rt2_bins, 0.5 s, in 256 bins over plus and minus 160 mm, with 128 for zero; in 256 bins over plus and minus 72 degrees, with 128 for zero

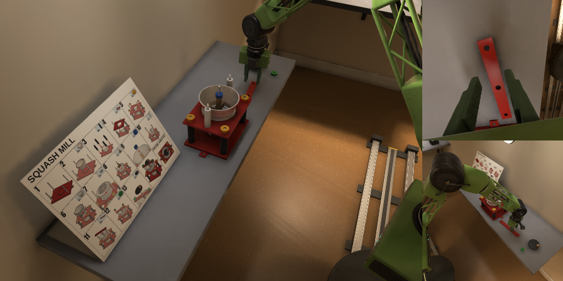R 845 -111 47, 0 1 -100, -93 -37 0, 38. Base. Camera 247 839 855, 45 -53 -72, -76 -66 1

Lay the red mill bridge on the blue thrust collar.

0 128 128 103 127 127 129 160 128 128 128
